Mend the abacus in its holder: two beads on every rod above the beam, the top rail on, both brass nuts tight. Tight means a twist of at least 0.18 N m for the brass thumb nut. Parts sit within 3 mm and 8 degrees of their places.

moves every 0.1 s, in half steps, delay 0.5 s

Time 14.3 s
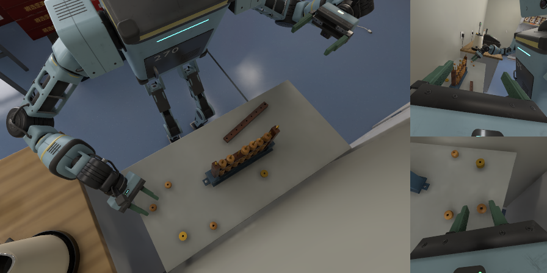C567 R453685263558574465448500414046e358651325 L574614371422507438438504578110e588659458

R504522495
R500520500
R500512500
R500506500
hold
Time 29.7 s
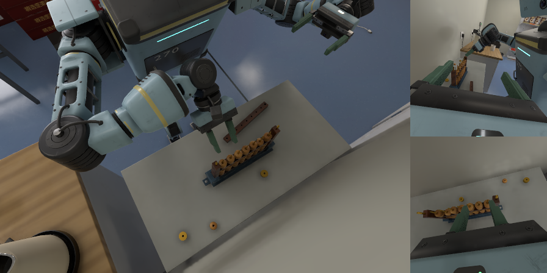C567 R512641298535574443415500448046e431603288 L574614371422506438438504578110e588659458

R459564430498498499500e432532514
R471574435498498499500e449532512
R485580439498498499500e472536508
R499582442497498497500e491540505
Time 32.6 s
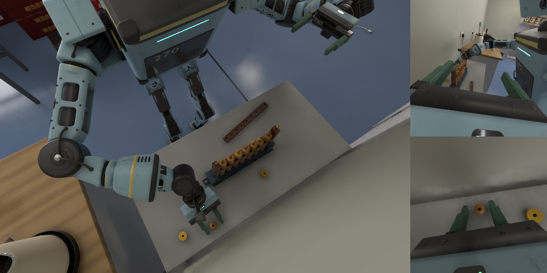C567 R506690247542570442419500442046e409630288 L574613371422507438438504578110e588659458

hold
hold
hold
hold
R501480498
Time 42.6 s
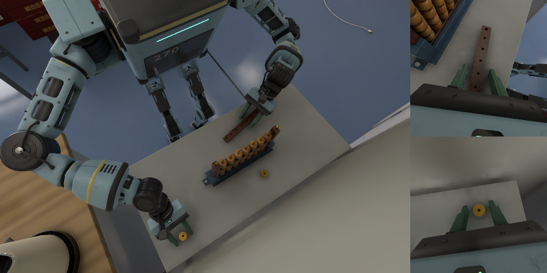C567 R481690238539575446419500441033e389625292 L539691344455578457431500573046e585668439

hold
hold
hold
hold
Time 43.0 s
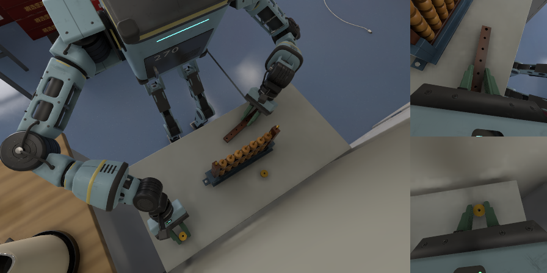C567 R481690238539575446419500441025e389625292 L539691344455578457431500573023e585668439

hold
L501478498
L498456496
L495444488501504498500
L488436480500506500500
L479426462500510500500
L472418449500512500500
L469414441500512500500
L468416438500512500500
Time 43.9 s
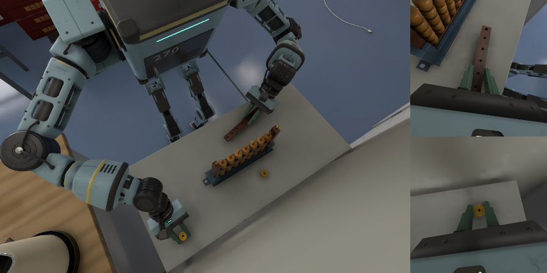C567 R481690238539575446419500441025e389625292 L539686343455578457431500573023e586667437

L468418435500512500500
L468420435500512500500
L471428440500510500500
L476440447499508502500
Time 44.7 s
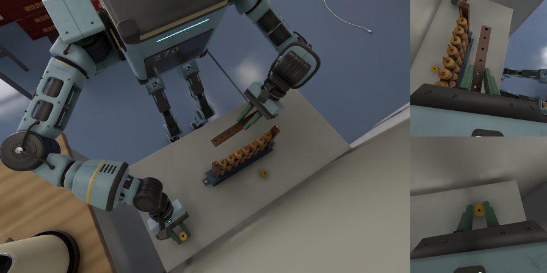C567 R481690238539575446419500441025e389625292 L526650320448579466445500583023e583652391

L501496496
hold
hold
hold
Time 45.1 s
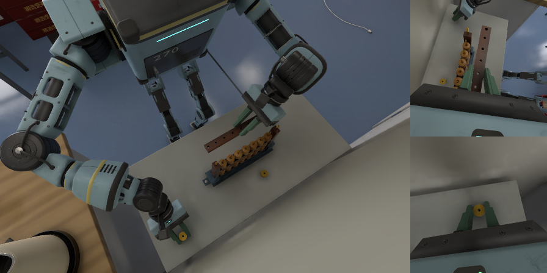C567 R481690238539575446419500441025e389625292 L523641312447578468448500586023e580647383

hold
L505500494
L510500488
L514500480
L516500477
L517502476e495498491
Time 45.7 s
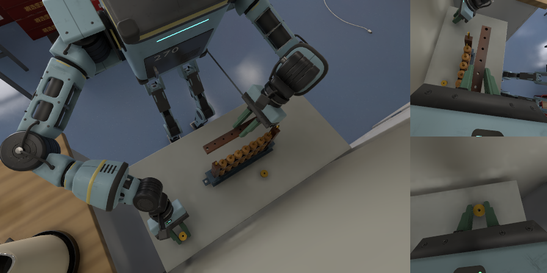C567 R481690238539575446419500441025e389625292 L523641311447578468448500586023e580646382

L517502476
L514502480500498500500
L511502486
L506504492
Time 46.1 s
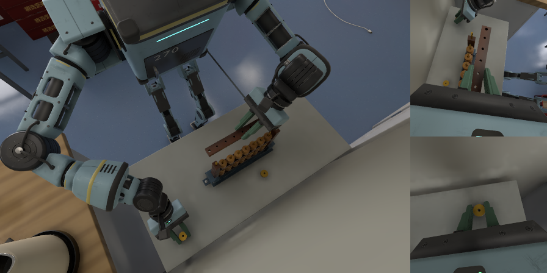C567 R481690238539575446419500441025e389625292 L525641308447578468448500586023e580645381

L504504495
L501504498
L500506500
L500506500
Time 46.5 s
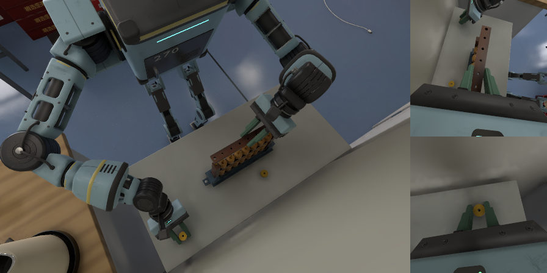C567 R481690238539575446419500441025e389625292 L528641304447578468448500585023e579644380

L500508500
L500510500
L500508500
L500504500
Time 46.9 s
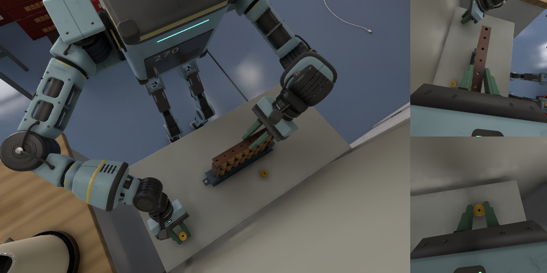C567 R481690238539575446419500441025e389625292 L529642303447578468448500585023e579645380

hold
hold
hold
L501502498
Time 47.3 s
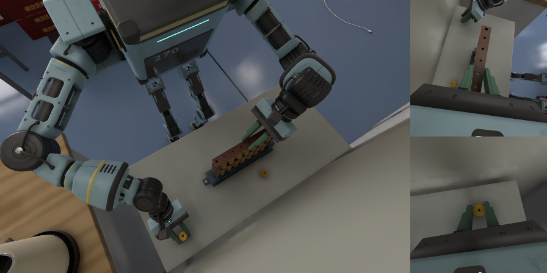C567 R481690238539575446419500441025e389625292 L529644303447578468448500585023e579646380

L501506498
L502508501
L503506503
L500506503
L497506503
L497508500
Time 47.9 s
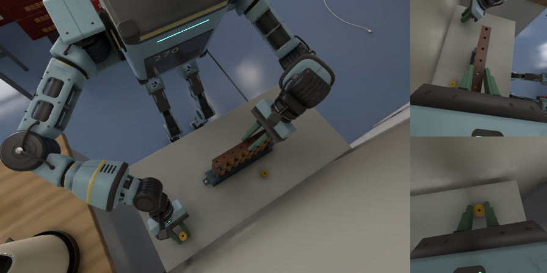C567 R481690238539575446419500441025e389625292 L529645303447578467448500585023e579646380

L497508497
L498508496
L503506497
L504508501
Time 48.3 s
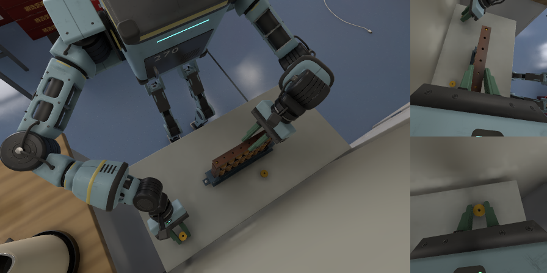C567 R481690238539575446419500441025e389625292 L529646303447578467448500585023e579647381

L503508503
L500508503
L499506502
hold
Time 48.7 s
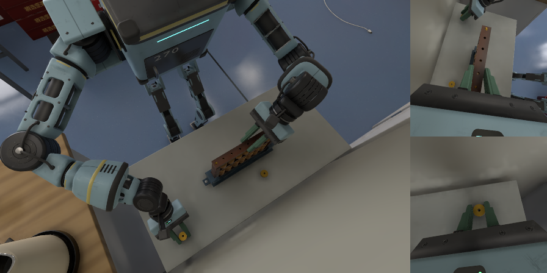C567 R481690238539575446419500441025e389625292 L529648303447578468448500585023e578647382

L498506499
hold
hold
L498502499500500500517
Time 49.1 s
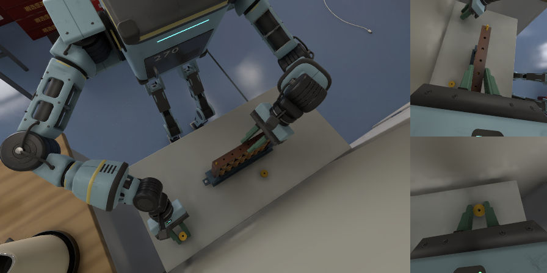C567 R481690238539575446419500441025e389625292 L529649303447578467448500585023e579648382

L498500499
hold
R500500500 L500498500
hold
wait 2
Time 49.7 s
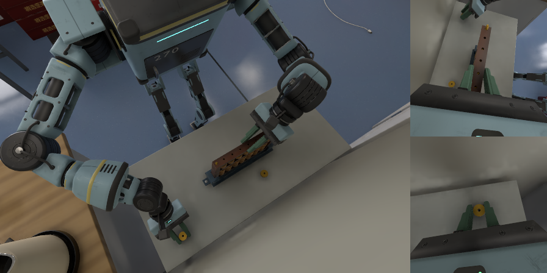C567 R481690238539575446419500441025e389625292 L529649303447578467448500585033e579648382

hold
R500480503 L502482501
R501458506e493476499 L507466501500500500506
R501446514500498500500e490468500 L516464490
R504444527502496501500 L527476473500502500500
R506440546502494501500 L541504451499506502500
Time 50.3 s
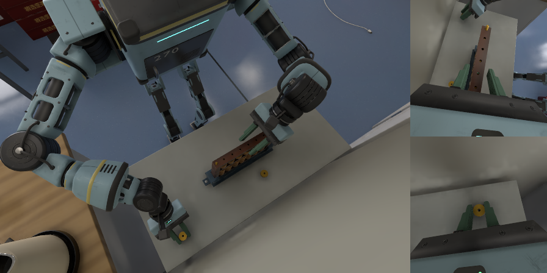C567 R481690238539575446419500441025e389625292 L529649303447578467448500585040e579648382

R511430566500492500500 L552532434499508502500
R515430577500490500500 L545560436500510503500
R517430576500490500500 L537580445499512502500
R522432577500490500500e503470497 L527594458497510503500e473518483
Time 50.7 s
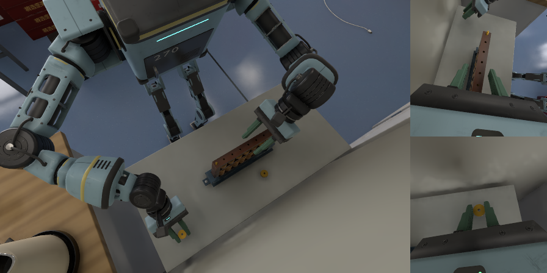C567 R481680242540575447420500440025e387620292 L533643300447578468448500586046e579643380

R526434578502490501500 L523598472497510503500e475524490
R529434581502490501500 L521594497499510502500e486528504
R533436579501490498500 L522582518497508500500
R534444575500490500500 L522572539497506500500
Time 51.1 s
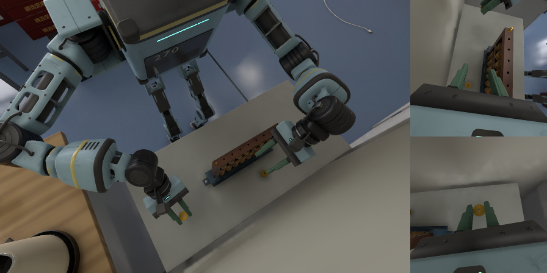C567 R483666255543575449424500435025e384616292 L541652288443577471454499589046e576640376

R537454569500490500500 L522562546499506502500
R542464565500492500500 L520550529
R546474561500494500500e558478486 L515540510
R537486543500496500500e552482491 L508522499
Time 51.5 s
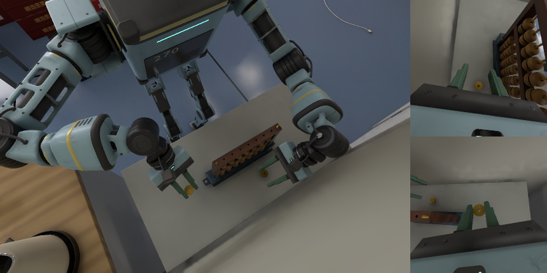C567 R490650274547575453429500429025e387609291 L547674286439575475462500592046e572646375

R524496527e535490495
R514500514 L498500499
R509500508
hold
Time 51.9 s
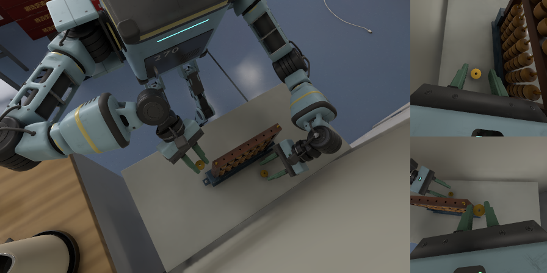C567 R498642287550575455433500426025e395605289 L551684292438575476464500593046e574652381

hold
hold
hold
hold
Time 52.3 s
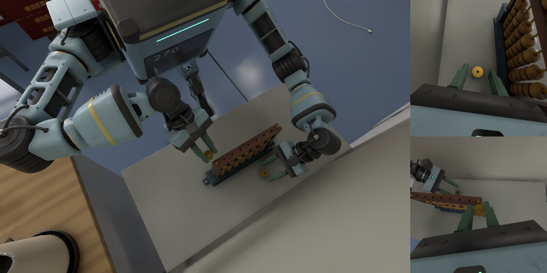C567 R503641293550575456434500425025e403603287 L551686292438575476464500593046e574652381

R507498495 L496512499
R512498489 L493522496
R514500486 L493522496
R515500484 L495514496500500500460
R514500486 L498506499500500500460
R512500489 L500502500500500500462
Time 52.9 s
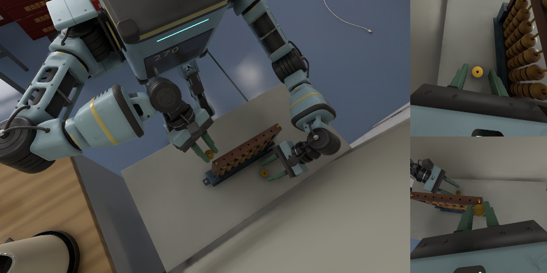C567 R503641293550575456434500425025e404603287 L551686292438575476464500593046e574652381

R509502492
R507502495
R503504497
R501504498
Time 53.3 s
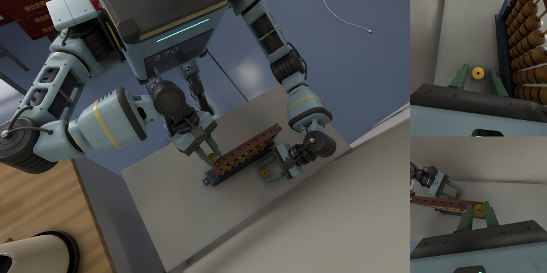C567 R506641289550575456434500425025e406603287 L550690291438575476464500593031e572653380

R500506500
R500508500
R500508500
R500508500
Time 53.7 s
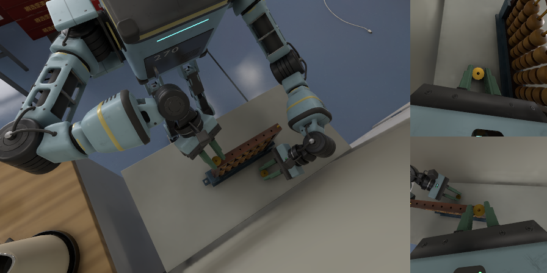C567 R508642288550575456434500425025e407603287 L550690291438575476464500593025e572653380

hold
hold
hold
L503480500
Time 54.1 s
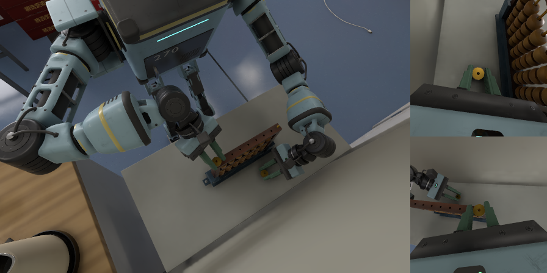C567 R508643288550575456434500425025e407605287 L550690291438575476464500593025e572653380

L507458501
L524446502500494500500
L540448505500484500500
L559448507500466500500
